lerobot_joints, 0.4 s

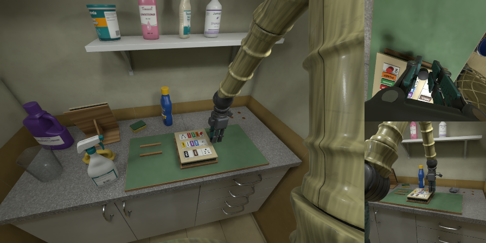R joints 147 11 -8 118 -10 -28 86, 632 -345 113, -1 1 -100, -100 1 1, 25. Torso joints 667. Base. Head -15 38. Camera 132 -24 658, 76 -21 -61, -27 -96 0
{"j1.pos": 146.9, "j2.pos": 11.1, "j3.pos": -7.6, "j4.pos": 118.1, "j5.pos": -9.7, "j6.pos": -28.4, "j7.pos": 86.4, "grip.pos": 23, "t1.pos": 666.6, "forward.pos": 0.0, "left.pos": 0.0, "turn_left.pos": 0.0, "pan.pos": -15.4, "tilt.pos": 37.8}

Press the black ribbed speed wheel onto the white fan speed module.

{"j1.pos": 144.7, "j2.pos": 7.7, "j3.pos": -4.1, "j4.pos": 115.7, "j5.pos": -7.0, "j6.pos": -29.2, "j7.pos": 88.6, "grip.pos": 14, "t1.pos": 666.5, "forward.pos": -0.2, "left.pos": 0.0, "turn_left.pos": 0.0, "pan.pos": -15.4, "tilt.pos": 37.8}
